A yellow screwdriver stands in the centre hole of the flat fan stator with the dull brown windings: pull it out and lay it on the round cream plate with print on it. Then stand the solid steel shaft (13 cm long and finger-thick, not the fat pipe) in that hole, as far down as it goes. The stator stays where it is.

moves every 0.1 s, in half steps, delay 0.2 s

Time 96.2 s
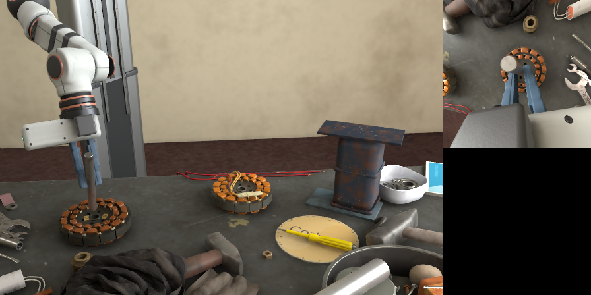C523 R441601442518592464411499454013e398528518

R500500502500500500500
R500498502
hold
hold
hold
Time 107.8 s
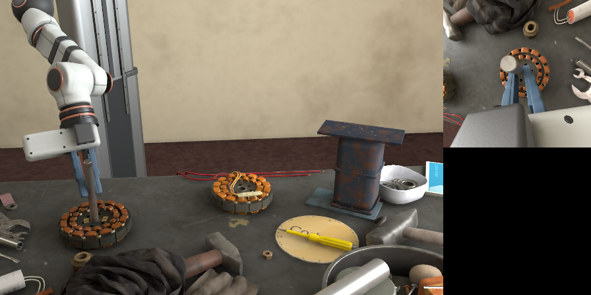C523 R441604442525584451411500455013e396531523

R499504506491500495500
R499504506493498495500
R499504506
R501504504500500500500
R501504504
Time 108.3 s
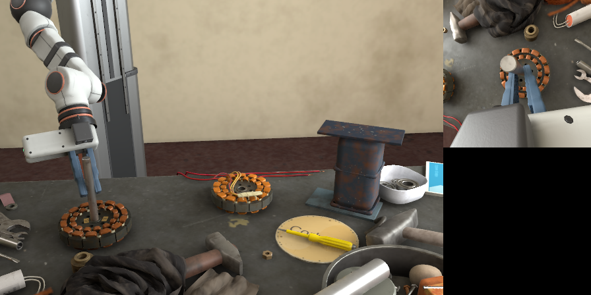C523 R440605443528578444411500454013e394531526

hold
hold
R500508502
R500510502
R498512502
R498516502
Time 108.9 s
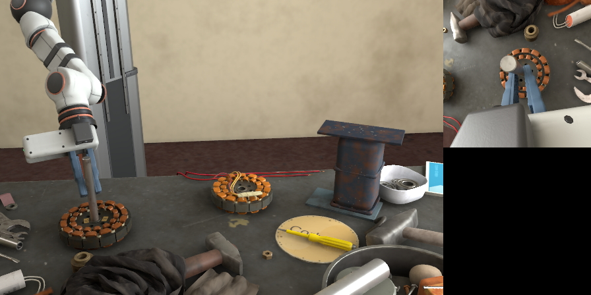C523 R440605444528577443411499454013e394532526

hold
hold
R498518500
R498522500
R500526500
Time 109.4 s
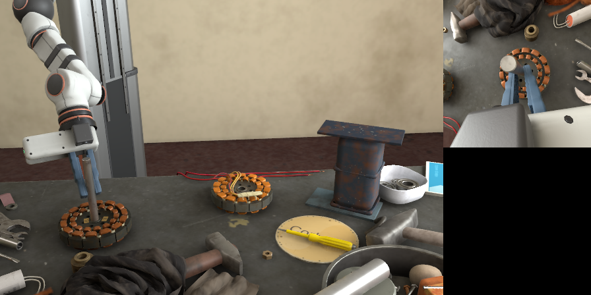C523 R440605444529577443411499454013e395532527

R498530500504502501500
R498532498
R498534498
R498534498
hold
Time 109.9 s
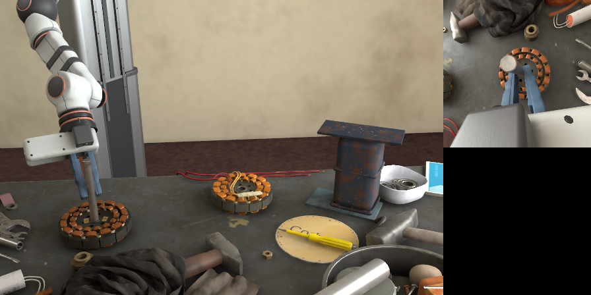C523 R440606444529576442411499454013e397533527

hold
R498536498
R497540496
R497542496
R498536498
R496532501
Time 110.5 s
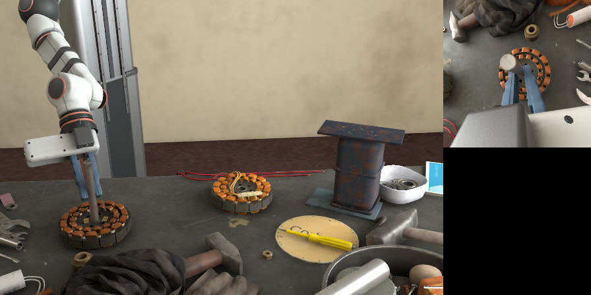C523 R440608443529576442411499454013e399534527

hold
hold
R494532503
R492536503
R493538505
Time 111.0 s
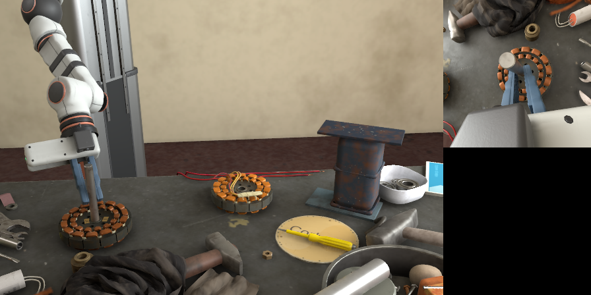C523 R441609443529575441411499454013e399534527

R493538505
R493538505
R493538505
hold
hold
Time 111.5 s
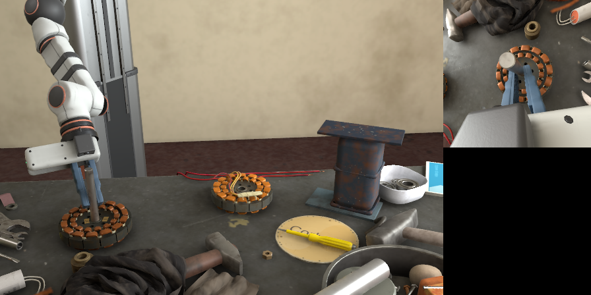C523 R441611443530575441411499454013e401535527

hold
R491532505
hold
R489534508
R489534508
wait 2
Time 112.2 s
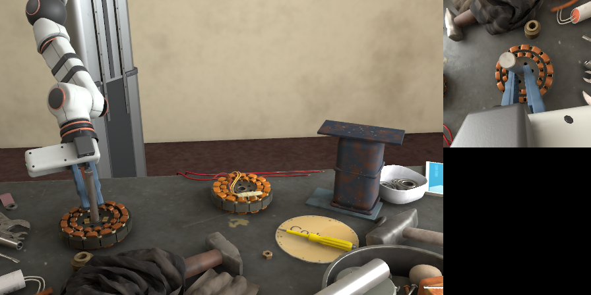C523 R440611443530575441411499454013e401535527

R489538508
R489542510
R487544510
R487546510
R487548510
hold
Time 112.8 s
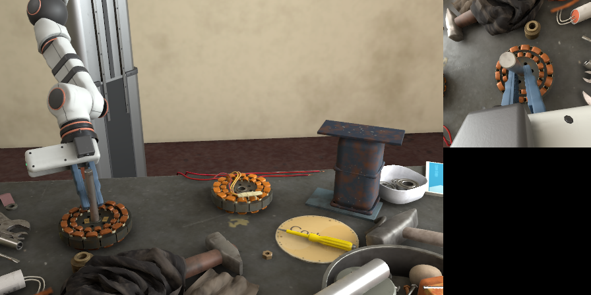C523 R440611443531574440412499453013e402535527

hold
R491534507510502502500
R495520505506502501500
R499508504502502502500
R500500502498500500500
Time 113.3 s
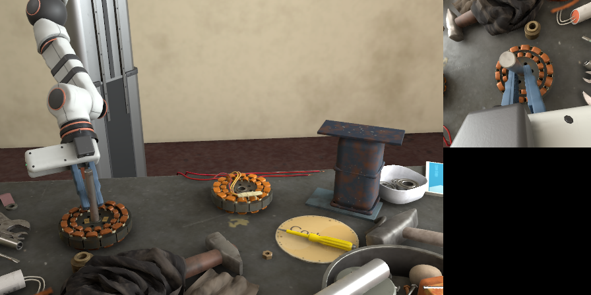C523 R440611443531574440412499453013e400535528

R499498504
R499498508
R496498511
R494498515
R494498515
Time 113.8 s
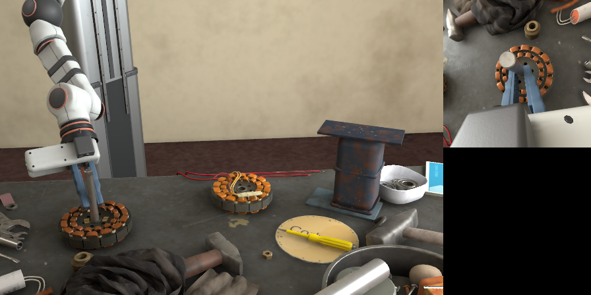C523 R440611444531574440412499453013e399535529

R496498511
R497498507
hold
hold
R501496504
hold
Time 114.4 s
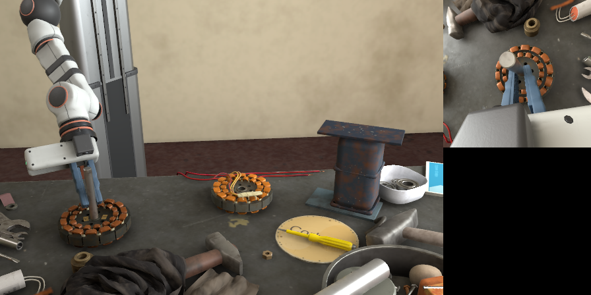C523 R440611445531574440412499453013e397534530

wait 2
R501498504500500500540
R501498504500500500540
R501498504500500500540
R501498504500500500540
R498500500500500500524
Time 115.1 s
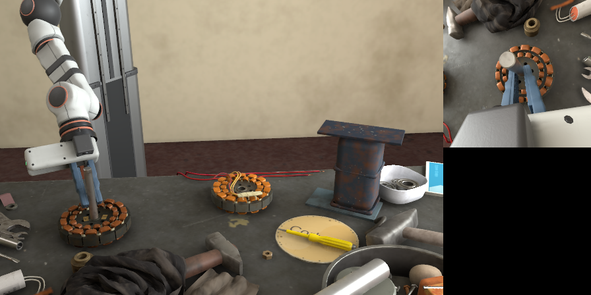C523 R440611445531574440412499453020e397534530

R500500500
R501496506
R504486516500500502500
R502470528
R498450537
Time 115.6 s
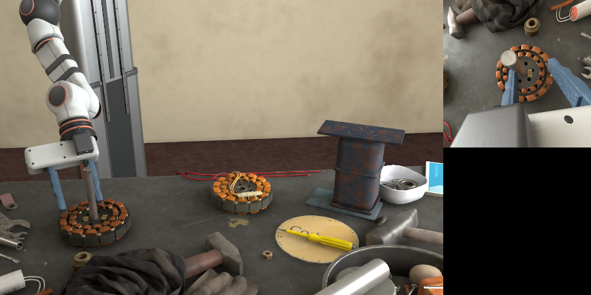C523 R439610446531574440412499453055e395534530

R494440539
R495444535
R496456527
R499468518
R502480512
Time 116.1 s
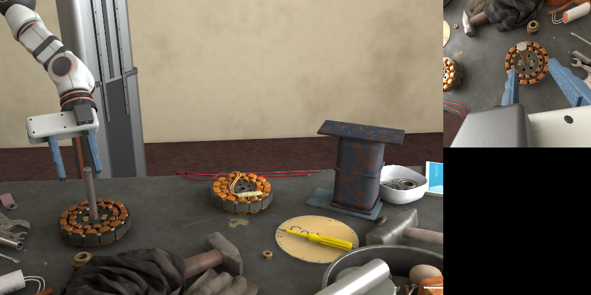C523 R438596455530574440411498454055e380525532

R503492506
hold
hold
hold
hold
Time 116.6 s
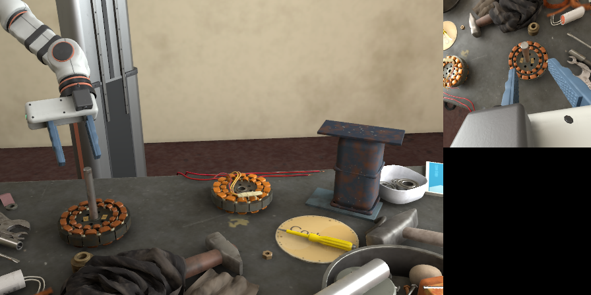C523 R438593457531574440412499453055e377522531

hold
hold
hold
hold
hold
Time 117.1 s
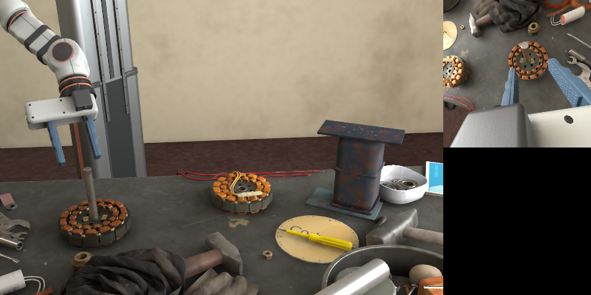C523 R438593457531574440412499453055e377522531

done
